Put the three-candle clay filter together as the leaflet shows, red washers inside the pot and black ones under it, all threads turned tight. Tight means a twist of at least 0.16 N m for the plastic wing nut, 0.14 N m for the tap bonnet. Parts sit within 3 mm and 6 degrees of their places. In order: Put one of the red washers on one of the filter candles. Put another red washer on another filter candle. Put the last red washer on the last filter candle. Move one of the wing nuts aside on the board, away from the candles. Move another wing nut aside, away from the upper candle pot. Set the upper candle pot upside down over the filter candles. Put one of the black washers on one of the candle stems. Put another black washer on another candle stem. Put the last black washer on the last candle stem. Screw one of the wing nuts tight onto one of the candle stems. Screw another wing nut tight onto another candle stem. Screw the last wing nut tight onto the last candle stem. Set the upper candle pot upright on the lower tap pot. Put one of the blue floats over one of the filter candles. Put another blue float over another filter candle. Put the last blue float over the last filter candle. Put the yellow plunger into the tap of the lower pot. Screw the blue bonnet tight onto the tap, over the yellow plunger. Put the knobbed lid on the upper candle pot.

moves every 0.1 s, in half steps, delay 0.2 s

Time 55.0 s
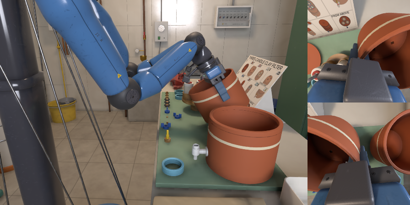C520 R567562434555583489503486401011e478544395 L576562480555583490461515409011e473546480

R489486498496484469500 L461486498496484469500
R488486497496484469500 L461486498498484467500
R488486497498484467500 L462486496499484468500
R487488498499484468500 L462488496499484468500
R487490498500484467500 L460490495502484468500
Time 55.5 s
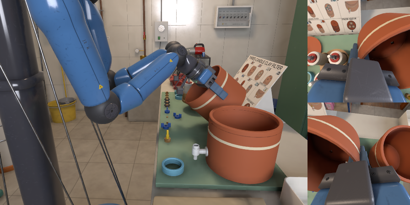C520 R565560434578562498514480403011e464550386 L566560480578563498482520404011e448553477

R487490498502484468500 L460490495502484468500
R488490497502486468500 L460490495504484469500
R488490497504486469500 L461490494504484469500
R489494495504486469500 L464494493505484470500
R489496495505488470500 L467498492507484471500
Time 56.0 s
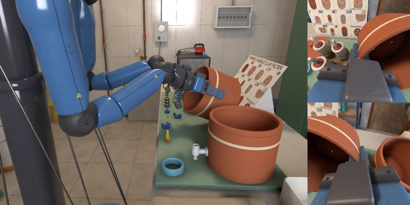C520 R562559433592536513523476406011e450554375 L556559479592537513504524403011e425554477

R489500495506490473500 L467504492506486473500
R491506496505490474500 L471508493506486476500
R493512496506490476500 L473514494507486478500
R492520497507492478500 L474520492508488481500
R492526497505494484500 L480526494505490484500
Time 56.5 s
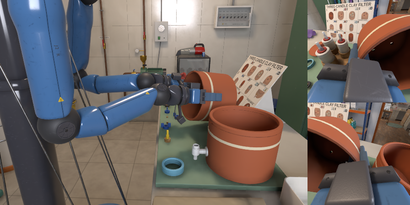C520 R560561432596511527529474408011e442554367 L548561477596511526523525406011e414552482

R494526498503498488500 L486526496503494488500
R497524501503500492500 L491522499503496492500
R497520501 L496518499
R498510499 L498512499
R500508500499504497513 L500510500501500496513
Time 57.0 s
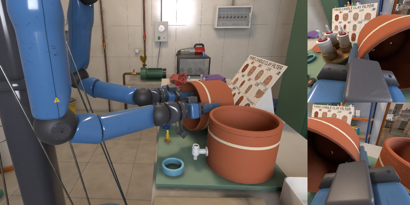C520 R559569432594501533533474409011e440554366 L544569476595502532530526408011e414552484

R503508499
hold
L504506501501498503500
hold
hold
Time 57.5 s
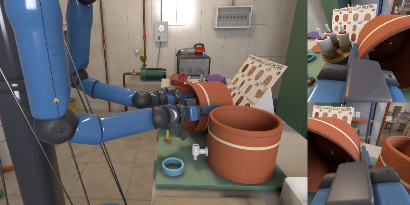C520 R558570432594499533531474409023e440554366 L543570476595499531530526408018e415552484

L497500501
hold
R498500499
hold
hold
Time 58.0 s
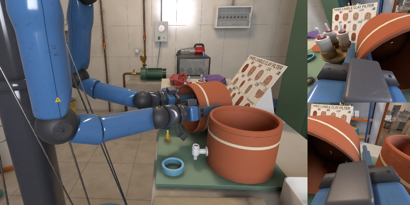C520 R559571432595500532531474408024e441554367 L544571476595500532531526409024e415552484

R487500494 L488500497
R469498489 L471500490
R447498482 L447498482
R429496477 L430496478
R419488478 L428498482498500506500
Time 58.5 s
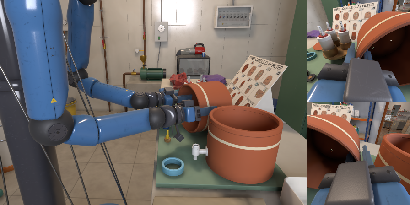C520 R554571431595500532531474408024e438554364 L539571474595500532531526409024e413551485

R418478480 L436496489495500511500
R424466484 L451496501494500520500
R434458491 L466496511492500526500
R453464495 L473494516489502531500
R471476497 L475492520490502534500
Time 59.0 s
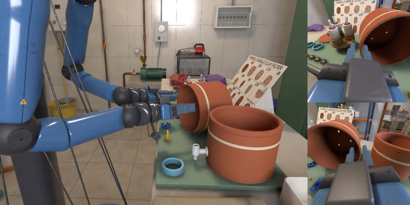C520 R533565425595500532531474408024e426550349 L522570472594513532528526408024e405546498

R487488501 L474492521490502534500
L474492521490502534500
L475492520488502533500
L475494520487502534500
L479494517489502536500
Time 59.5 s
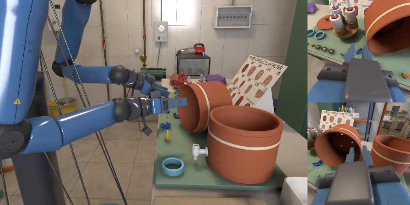C520 R527561425595500532531474408024e424548343 L515569477585545527518523404024e395542498

L486496515490502534500
L498500513488504533500
L510502511487504534500
L521504509489504536500
L527506506489504536500
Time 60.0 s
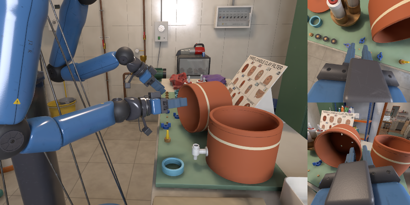C520 R527561425595500532531474408024e424548343 L511568482566572518509516402024e394544483

L528506504487504534500
L526504505488502533500
R498498499 L523502505489502531500
L521502504490502529500
L517500504492502523500
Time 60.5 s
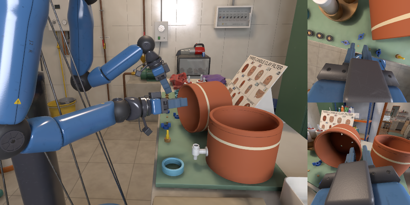C520 R527561425595500532531474408024e424548343 L519569483540591507502506400024e422553476

L511500502495502516500
R500500500 L504500501
hold
hold
hold
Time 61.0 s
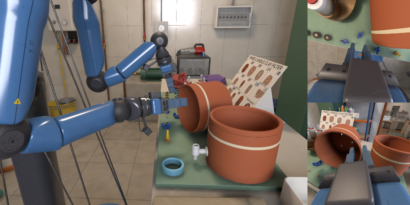C520 R527561425595500532531474408024e424548342 L522569484526597501499501400024e439554477

hold
R500496500 L500494500
R500482500e498482499 L500480500e503482499
R500466500e498464499 L500466500e502464501
R500458500e500456500 L500460500e500458500
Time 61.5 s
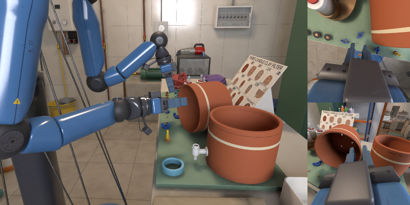C520 R527560425595500532531474408024e424548342 L522568484526597501500501400024e439554477

R500462500e500460500 L498464499e500460500
R500474500e500472500 L500474500e500472500
hold
hold
L500500500
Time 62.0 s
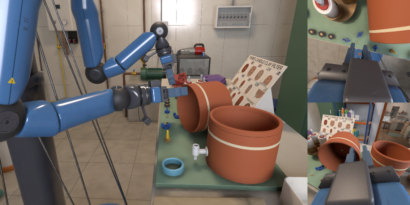C520 R527551424595500532531474408024e424539343 L522559484526597501500501400024e439545477

hold
hold
B499501501
B497507504
B494516507
B491525511
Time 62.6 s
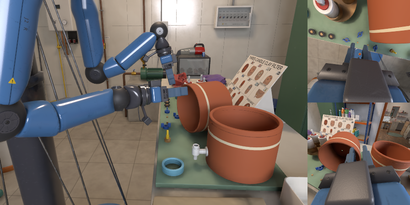C520 R527551425595500532531474409024e424539343 L521560484526597501500501400024e438545477

B488532515
B485537518
B484540519
B483541520
B484539519
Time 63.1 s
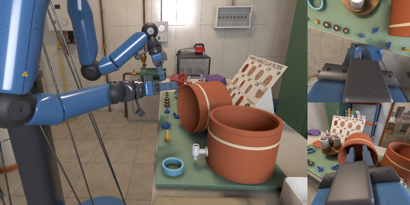C520 R519551447593500537536474410024e421539357 L510560506526597502505501400024e429545491

B486535518
B488530515
B491523511
B494515507
hold
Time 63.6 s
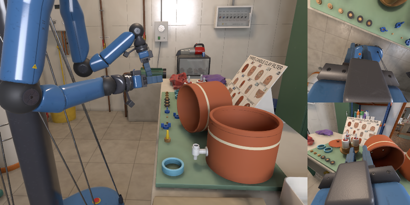C520 R507551473590500543541474413024e415539377 L494560531526596504512501401024e414545512

hold
hold
hold
hold
hold
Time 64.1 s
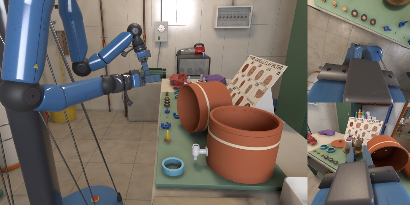C520 R506551475590500544542474413024e414539380 L493559533526597505513501401024e411545515

hold
hold
hold
R507498493496500502538 L508500491502506501538
R514496490490500505500 L514500485503512502500
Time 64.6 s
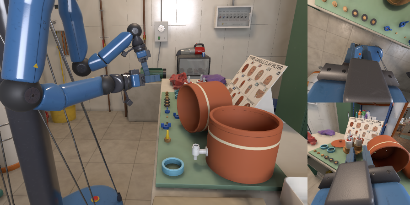C520 R505551475590500544542474413024e414539380 L492560534526597504513501401024e411545515

R522492485483500508500 L523500479503516502500
R528490480479498510500 L532500473504520501500
R530490479478498512500 L534498470504522501500
R528488480481498511500 L531498470506524502500
R528488480481498511500 L530498472506524502500
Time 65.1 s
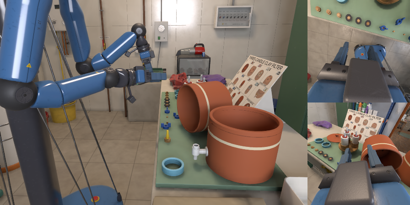C520 R511550471589512544545465418056e410538382 L498560528525597504499505400062e415544516

R529490478478498512500 L531500470503524502500
R533490476475496512500 L536500466503526502500
R536486474471494515500 L543498464505528503500
R539486470470492516500 L546498459507532504500
R541486470470490516500 L548500455507534504500
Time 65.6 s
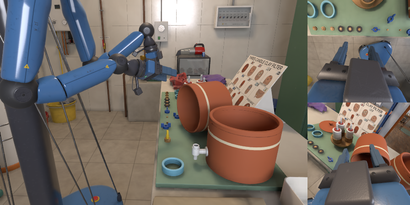C520 R520546465586531541552454428062e407540390 L508560519524597503474509404062e424543515

R541484470469490518500 L547500454504534505500
R540484469469490518500 L546500456504534505500
R541484467471488519500 L547498457506536506500
R541484467471488519500 L547498457504536508500
R541484467472488517500 L546500456503534509500
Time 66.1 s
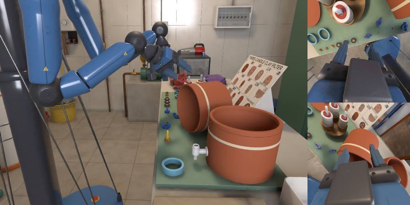C520 R531542456575556537566446448062e419544404 L521560507519598502444512418062e438540512

R539486466474486519500 L546500456503534509500
R538488468474486521500 L545498457502534511500
R538492468475486520500 L542498458501534513500
R536502466475484520500 L542498458501534513500
R535512468477482521500 L542500458502532511500
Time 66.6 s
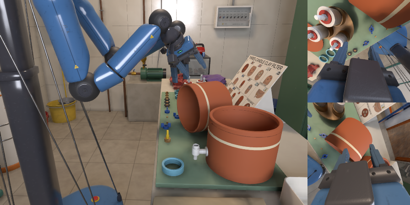C520 R542538447558576529581449472062e445544413 L534560495509600500419507442062e454532507

R534522470477482521500 L539504463502528508500
R532532469477482521500 L531510470499524504500
R530536469479482522500 L519512482499516502500
R530534469480482523500 L508510491
R531534470481480521500 L504504498500502500500
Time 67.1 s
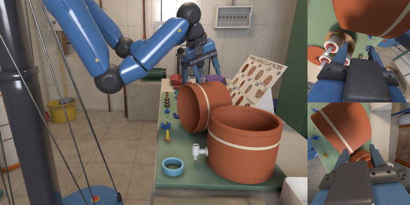C520 R552544438537591518593463498062e464538416 L544561485500600500406500466062e468521502

R531534470483480522500
R531534470483480522500
R531534470483480522500
R528536473486482522500
R521534478489484517500
